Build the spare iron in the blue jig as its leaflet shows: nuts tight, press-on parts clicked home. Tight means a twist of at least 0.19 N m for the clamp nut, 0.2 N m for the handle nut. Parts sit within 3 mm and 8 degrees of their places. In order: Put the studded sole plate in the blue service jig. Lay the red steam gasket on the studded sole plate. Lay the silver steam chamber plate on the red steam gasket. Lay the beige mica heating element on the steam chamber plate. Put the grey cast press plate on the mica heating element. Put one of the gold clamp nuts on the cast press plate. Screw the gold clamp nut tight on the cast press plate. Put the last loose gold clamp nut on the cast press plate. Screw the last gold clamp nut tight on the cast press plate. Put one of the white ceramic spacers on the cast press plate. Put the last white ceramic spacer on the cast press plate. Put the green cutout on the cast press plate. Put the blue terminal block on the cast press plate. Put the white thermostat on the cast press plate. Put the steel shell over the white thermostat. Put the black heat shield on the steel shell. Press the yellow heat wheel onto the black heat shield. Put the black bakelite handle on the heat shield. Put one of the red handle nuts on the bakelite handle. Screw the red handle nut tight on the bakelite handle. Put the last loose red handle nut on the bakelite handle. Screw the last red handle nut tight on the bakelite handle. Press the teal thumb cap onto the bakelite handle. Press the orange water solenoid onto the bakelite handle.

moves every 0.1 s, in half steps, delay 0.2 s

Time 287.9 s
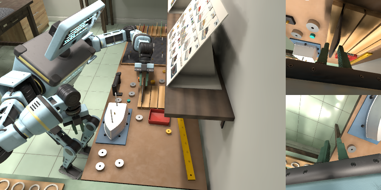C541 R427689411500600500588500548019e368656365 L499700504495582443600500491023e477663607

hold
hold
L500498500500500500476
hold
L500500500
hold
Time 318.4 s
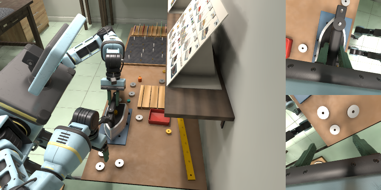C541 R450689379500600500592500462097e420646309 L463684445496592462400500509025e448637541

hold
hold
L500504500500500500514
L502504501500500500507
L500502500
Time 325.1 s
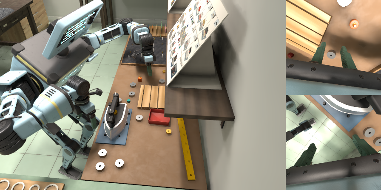C541 R433690425500600500575500434097e382646368 L518697537513598482493519598039e471652612

L602498541502522490500
L605498540505522489500
L606502538506522490500e525496465
L606506538507524488500e527494457
L605512535511526489500e533496442
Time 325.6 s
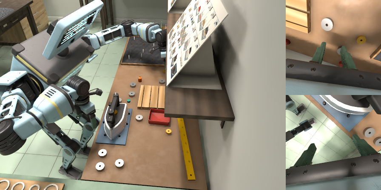C541 R433689425500600500575500434097e382646368 L543697547517597482513516598039e475653606

L602520532514526488500
L591524525514526488500
L578526520513524490500
L566524514512520492500
L539516505507512494500
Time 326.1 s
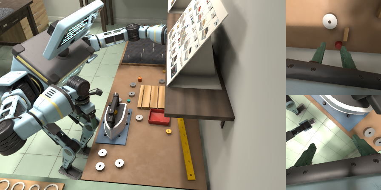C541 R433689425500600500575500434097e382646368 L569703556522597488537503593039e484654588

hold
L501498498501500498500
hold
hold
L501504498
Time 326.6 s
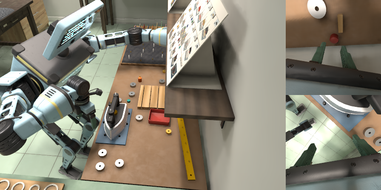C541 R433689425500600500575500434097e382646368 L573705557523597490542499591039e486655582

L501520498
L501536498
L502546501498500499500
L502544501
L500526500
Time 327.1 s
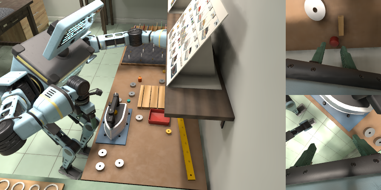C541 R433689425500600500575500434097e382646368 L574712557523597490542499591039e486659582

L501508498
hold
hold
hold
L500500500500500500460
hold
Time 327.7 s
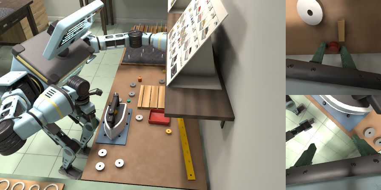C541 R433689425500600500575500434097e382646368 L574715557524597489542500591039e486660582

hold
hold
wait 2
L493470497498506499500
L484442491497512497500e489470530
L464444483496518494500e481468555
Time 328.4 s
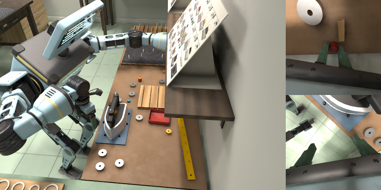C541 R433689425500600500575500434097e382646368 L573715557524597489543500590025e486659583

L444464472496520494500
L430474464495520496500
L421472456497520497500
L411474448497520497500
L410476445497518497500
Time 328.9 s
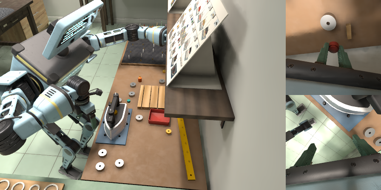C541 R433689425500600500575500434097e382646368 L560703550526595482557500582025e479654600

L411478443499516497500
L413478440499516497500e488488519
L413478438499516497500e494486510
L414478436499516497500e496484500
L417480435501516498500
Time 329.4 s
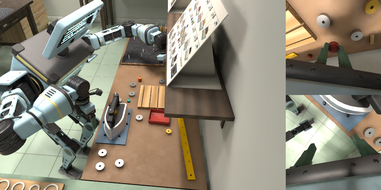C541 R433689425500600500575500434097e382646368 L537696534527593476570498572025e474652607

L417480433501516498500
L418478431500516500500
L423478431500516500500
L425476430503516499500
L425476430503514499500e520472452
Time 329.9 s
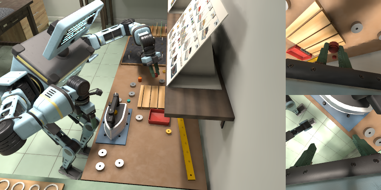C541 R433689425500600500575500434097e382646368 L514690516525593472579497561025e477649603

L424474427502516501500e519466443
L427474426502516501500e519468439
L430474425502516501500e519470430
L432472424502518501500e515468428
L432470424504518502500
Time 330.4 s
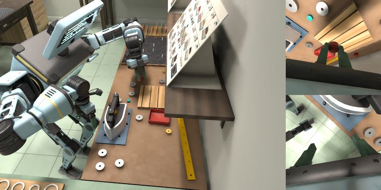C541 R433690425500600500575500434097e382646368 L494683496522593471587495549025e482640586

L433468422503518503500
L436466421503522503500
L437468422505524504500e496470412
L439474423506528507500e493478413
L441490428507538509500e495494420
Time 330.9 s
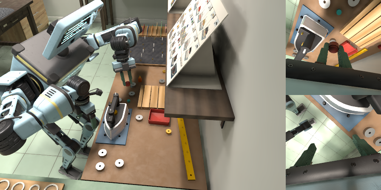C541 R433689425500600500575500434097e382646368 L476674475514595471595496531025e483632563

L453502441504538510500
L476504470502522505500
L494502493
hold
hold
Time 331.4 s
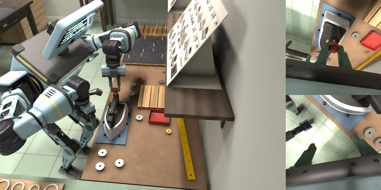C541 R433690425500600500575500434097e382646368 L464673460501596473600501506025e482632549

L503510499
L503518499
L502522501
L502518501
L502514501
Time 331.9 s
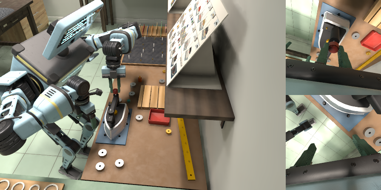C541 R433689425500600500575500434097e382646368 L465675460501596473600501506025e483634549

hold
hold
L503502499500500500515
L503502499500500500514
hold
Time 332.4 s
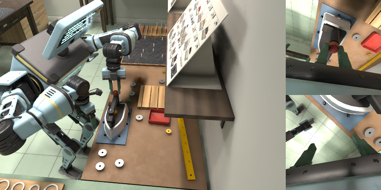C541 R433689425500600500575500434097e382646368 L465677461501596473600501506025e483634549

hold
L499500502508500501500
L498500504522500500500
L499500502532500501500
L499500502536500502500
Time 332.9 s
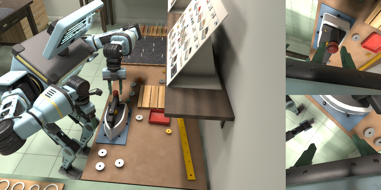C541 R433689426500600500575500434097e382646368 L465677461500598480600501506039e482633546

L498500504528500501500
hold
hold
L502500501500500500500
L500500500500500500461
